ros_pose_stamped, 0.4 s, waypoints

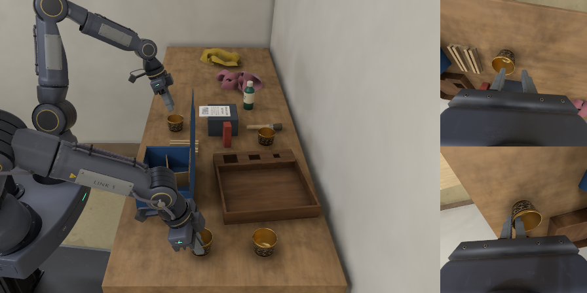R 594 -184 45, 33 12 -94, -7 99 11, 6. L 391 419 90, 35 -5 -93, -15 98 -11, 34. Base. Camera 698 -771 772, -8 81 -58, 99 11 2
right_pose: {position: {x: 0.5944, y: -0.1836, z: 0.0448}, orientation: {x: -0.023, y: 0.983, z: 0.058, w: 0.170}}
right_gripper: {position: 0.0064}
left_pose: {position: {x: 0.3911, y: 0.4188, z: 0.0899}, orientation: {x: -0.083, y: 0.980, z: -0.041, w: 0.176}}
left_gripper: {position: 0.0342}
base: {forward: 0.0000, left: 0.0000, turn_left: 0.000}

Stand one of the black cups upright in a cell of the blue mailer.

right_pose: {position: {x: 0.5934, y: -0.1845, z: 0.0557}, orientation: {x: -0.023, y: 0.984, z: 0.058, w: 0.169}}
right_gripper: {position: 0.0004}
left_pose: {position: {x: 0.3912, y: 0.4187, z: 0.0898}, orientation: {x: -0.083, y: 0.980, z: -0.041, w: 0.176}}
base: {forward: 0.0001, left: 0.0000, turn_left: 0.000}
